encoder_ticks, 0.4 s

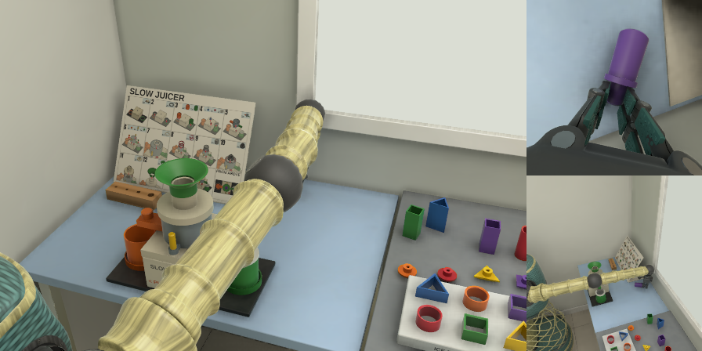R joints 100 12 43 31 -33 -76 38, 1053 -211 34, 0 20 -98, 53 83 17, 24. Torso joints 503. Base. Camera -293 -594 926, 80 28 -53, 32 -95 -1
3188,2187,2533,2398,1668,1179,2485,24,503,0,0,2048

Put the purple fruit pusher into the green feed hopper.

3222,2201,2547,2444,1635,1186,2438,16,503,0,0,2048
